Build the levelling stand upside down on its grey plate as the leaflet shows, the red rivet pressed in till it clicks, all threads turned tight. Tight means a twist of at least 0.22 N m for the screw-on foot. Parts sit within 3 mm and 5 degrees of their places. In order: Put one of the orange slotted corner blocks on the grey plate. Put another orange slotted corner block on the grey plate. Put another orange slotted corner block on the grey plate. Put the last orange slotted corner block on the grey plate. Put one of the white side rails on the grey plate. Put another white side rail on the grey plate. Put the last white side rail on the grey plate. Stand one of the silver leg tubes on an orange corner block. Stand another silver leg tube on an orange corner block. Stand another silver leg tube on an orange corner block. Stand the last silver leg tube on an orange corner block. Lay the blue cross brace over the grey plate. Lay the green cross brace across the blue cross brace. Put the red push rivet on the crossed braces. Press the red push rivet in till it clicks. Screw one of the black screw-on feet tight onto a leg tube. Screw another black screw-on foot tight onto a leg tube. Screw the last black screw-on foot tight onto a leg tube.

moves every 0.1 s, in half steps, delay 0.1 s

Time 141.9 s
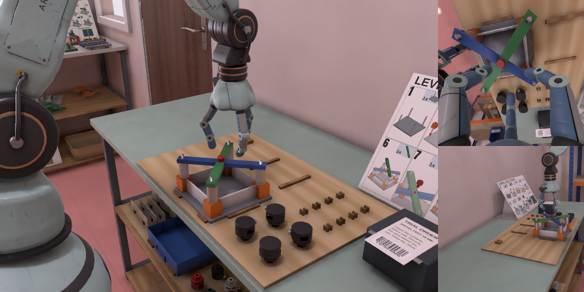C524 R507587448499600502600501490063t500455648i532518647m468518647e455467410

R554552428498472499500
R552560429498474499500
R549560429498474499500
R546560434498474499500
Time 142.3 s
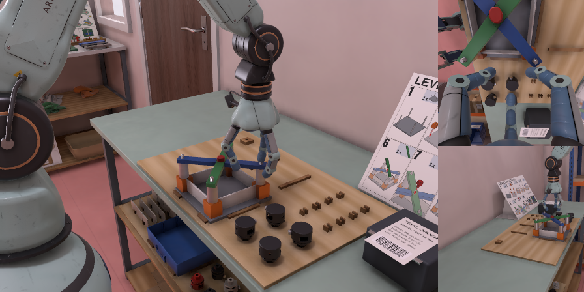C524 R519598432499600501599501511059t500462647i533518647m468519647e467473409

R533552452500478497500
R520542472500486497500
R507524488498492499500
R503508497
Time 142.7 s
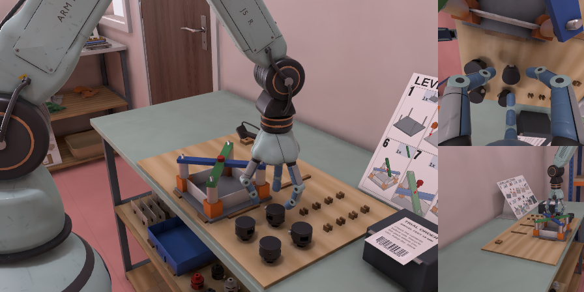C524 R525609423500600501597500525059t500462647i533518647m468519647e475478408

hold
hold
R500508500500504500500t500506500i495498500m505497500
R500518500500508500500
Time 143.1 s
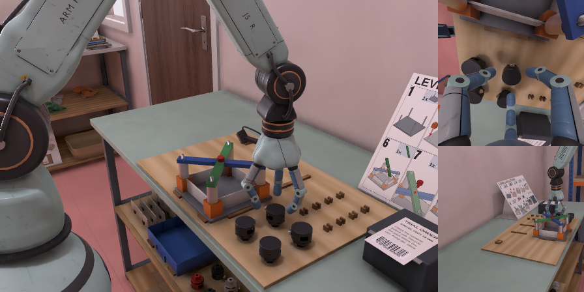C524 R525609423500600500597500525059t500462647i533518647m468519647e475478409

R502524501t500506500i495498500m505497500
R500522500500504500500t500506500i495497500m505497500
R500518500t500506500i495497500m505497500
R500512500t500506500i495497500m505497500
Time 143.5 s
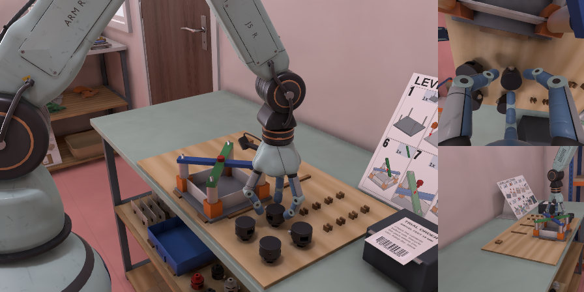C524 R525614423500600500598500521045t500470647i527516647m474515647e478481410

Rt500506500i495497500m505497500
Rt500506500i495497500m505497500
Rt500502499i498499499m503499499
Rt500505498i494496497m507496497
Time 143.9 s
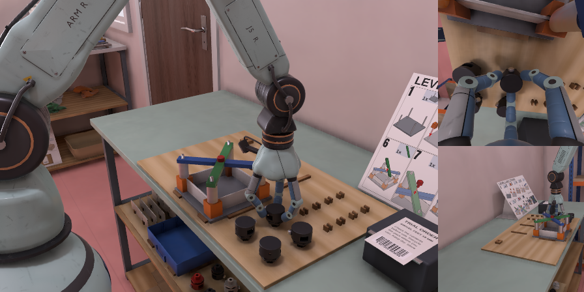C524 R525615423500600500598500521036t500475648i523514647m477513648e478481410

Rt500508496i490494495m511493494
Rt500510496i488493495m513492494
Rm512493495
R500494500
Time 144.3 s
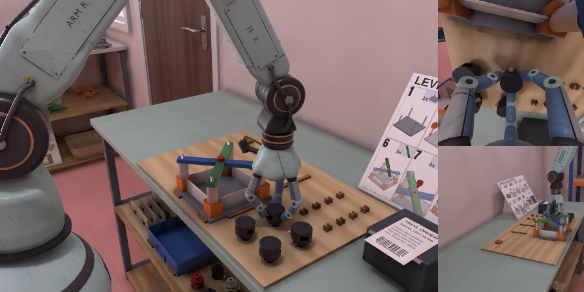C524 R525615423500600500598500521035t500476647i523513646m478513647e478481410

R500480500500498500500
R500462500500494500500
R500434503500480500500
R497414507500464500500
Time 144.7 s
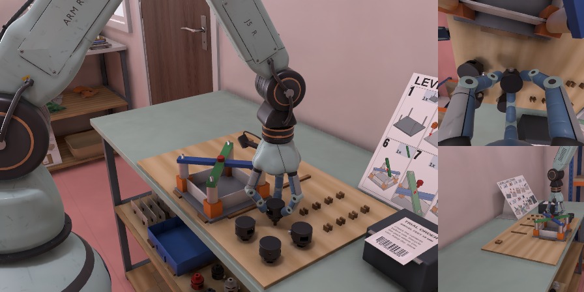C524 R525609423500600500597500525034t500476647i523513646m478513647e473476408

R490408525500454500500
R481418546500454500500
R471440571500454500500
R465466588500452500500
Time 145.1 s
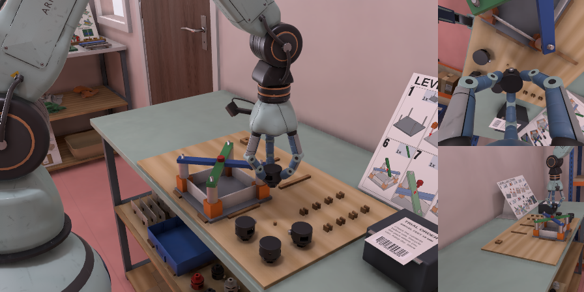C524 R522590430501600501583499556034t500476647i523513646m478513647e461469407

R462484598499452502500
R459494601499452502500
R459498601502452501500
R460498597502454501500
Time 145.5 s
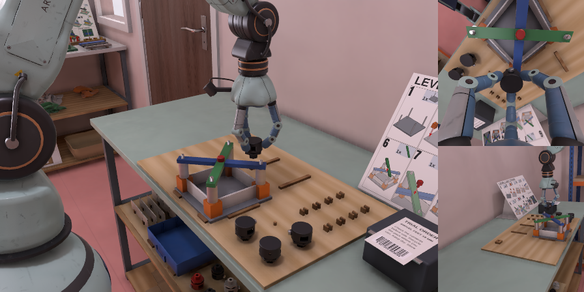C524 R514586449501600499561500580034t500476647i523513646m478513647e458469412

R459498598502454501500
R462500595502454501500i488495495m511493495
R471508574502462501500
R482516547503474500500
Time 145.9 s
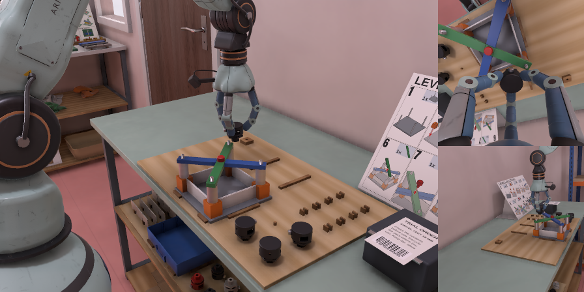C524 R505586472500600500526500597034t500476647i522513646m478513647e457473422

R491512521503488500500
hold
hold
hold
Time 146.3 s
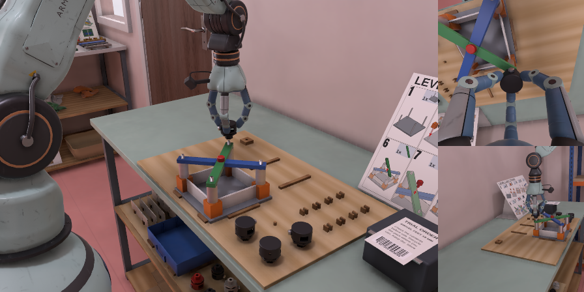C524 R503588476501600501518499598034t500476647i522513646m478513647e457474423

R500502497
hold
R500504497
R498508499
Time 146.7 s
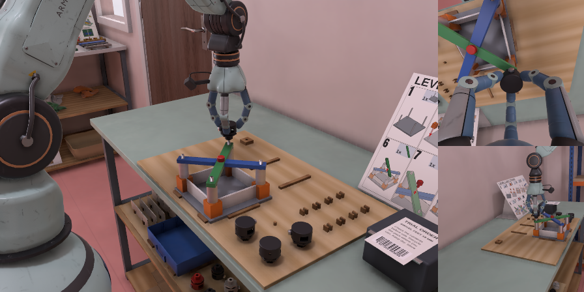C524 R503588476500600501518499598034t500476647i522513646m478513647e457474423

R500510500
R500510500500504500500
R500508500500526500500
R500502500499554502500
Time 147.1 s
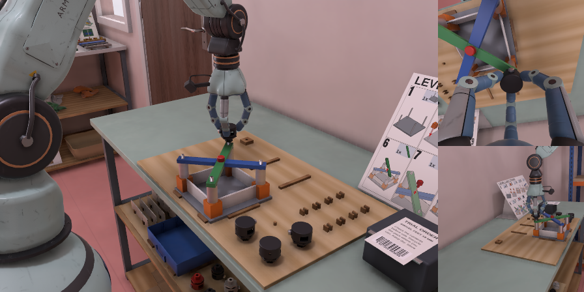C524 R503590476500600501522499598034t500476647i522513646m478513647e458475424

R497500500499578502500
R497500500500592500500
R499500502500598500500
R499500502500598500500
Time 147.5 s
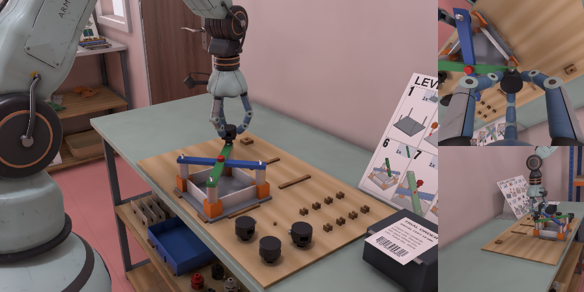C524 R503591476500600500573500568034t500476646i522514646m477513647e458475424

R500500500500598500500
R500500500500598500500
R500500500500596500500
R500500500500590500500
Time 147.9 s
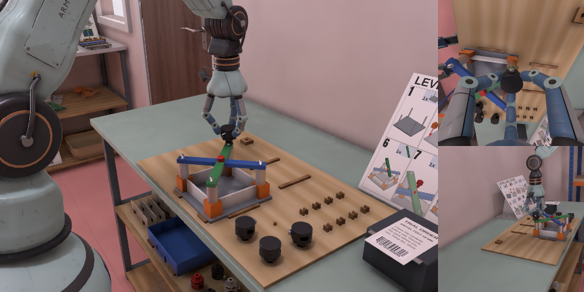C524 R503591476500600500600500499034t500476646i522514646m477513647e458475424

R500500500500556500500
hold
Rt500507498i491495497m511494496
R500500500500500500500t500505498i492496497m509495496
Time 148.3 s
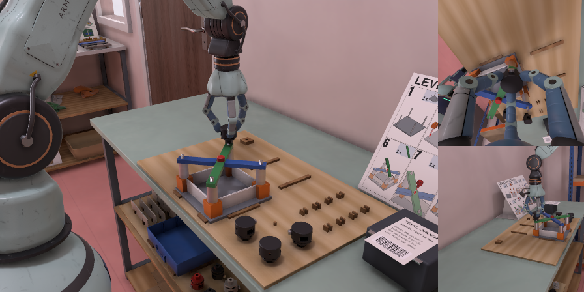C524 R503591476500600501594500466034t500476646i522514646m478513647e458475424

Rt500504498i494497498m507496497
R501500498t500502499i498499499m502499499
R506500499t500499500i501501500m499500500
R520498504t500497500i502502500m497502500
R539498509t500496500i504503500m496503500
R554500516t500485499i514508500m486508500
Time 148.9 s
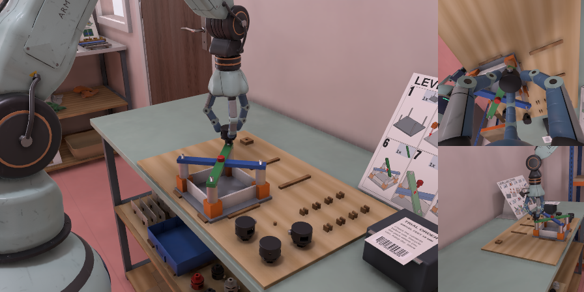C524 R505590477500600501594501466042t500468648i524514646m476514647e460477425

R563502518t500484498i515508500m485509500
R562502499t500487497
R553500476t500492498
R534500455t500501500
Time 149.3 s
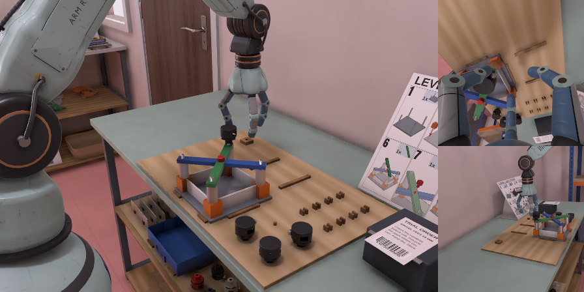C524 R518591478499600500594501466077t500449646i538522646m462522647e467481427

R515500443t500506501m499500500
R485502439t500505501
R462500451t500502501i501500500
R446500474
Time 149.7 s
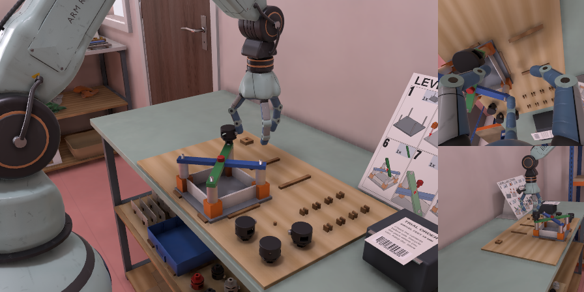C524 R519591467500600501594501466075t500455646i539523646m460523647e464477421

R443500500
R450500527
R462500547t500497500
R487502557t500496500
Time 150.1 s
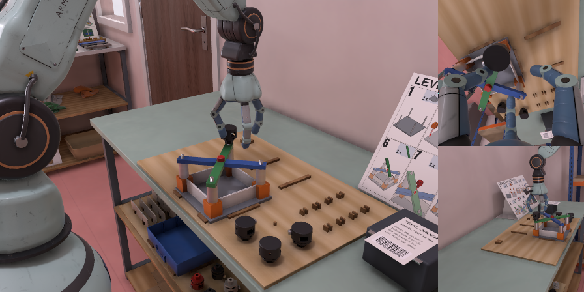C524 R508591469500600501594500466074t500457647i539523646m460523647e459474422

R515502558
R539502544
R554502523
R558502495
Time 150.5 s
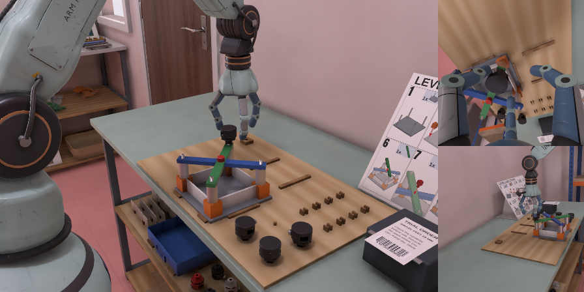C524 R512591479500600500594500466077t500452647i540523646m460523647e464480427

R551500472
R531500453t500502500
R508500442t500503500
R480500445t500502500
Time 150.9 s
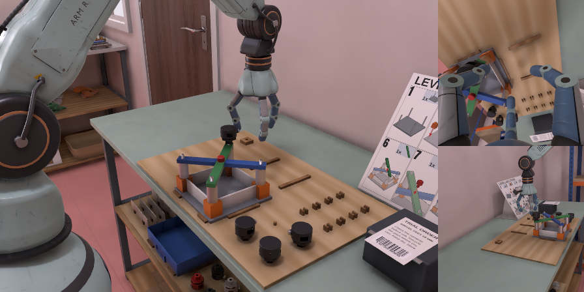C524 R521591472500600501594501466076t500453647i540523646m460523647e467480424

R458500456498500499500
R447502480
R441502506
R451500532t500497500
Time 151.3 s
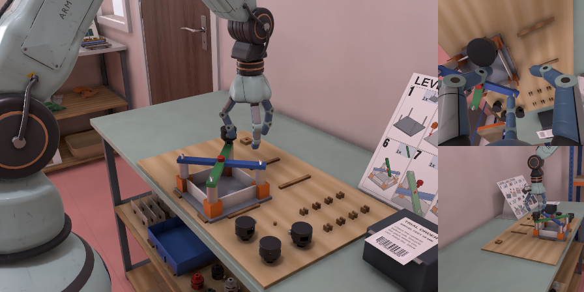C524 R512591465500600501594500466074t500457646i540523646m460523647e461474420

R470500550t500496501
R496502559
R520502555t500497501
R543502540t500498500
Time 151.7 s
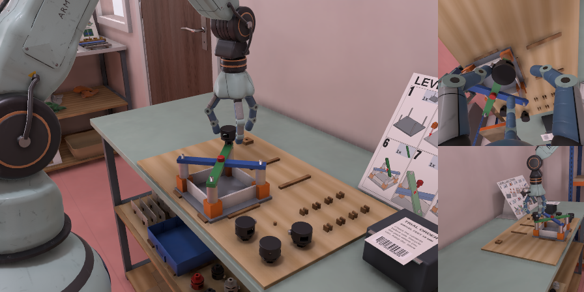C524 R508591475500600500594500466076t500454647i540523646m460523647e461478426

R556500520
R557500490
R549502465t500502500
R526502449t500503500
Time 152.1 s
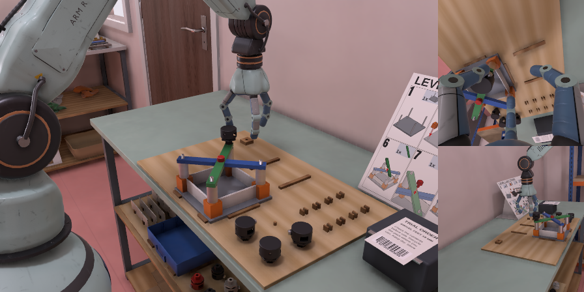C524 R519591477500600500594500466078t500450647i540523646m460523647e467481427

R502500440t500504499
R474500446
R453500459
R444500486
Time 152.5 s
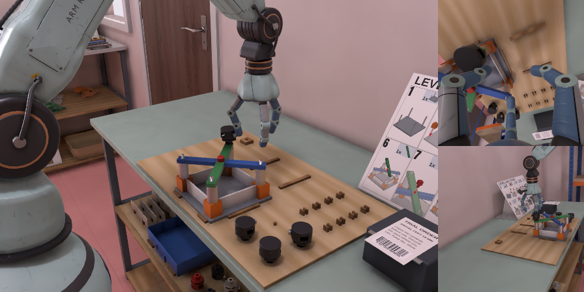C524 R518591466500600501594500465075t500456646i540523646m460523647e464476421

R443500513
R454500538t500498501
R471502549t500497501
R487502536t500497501
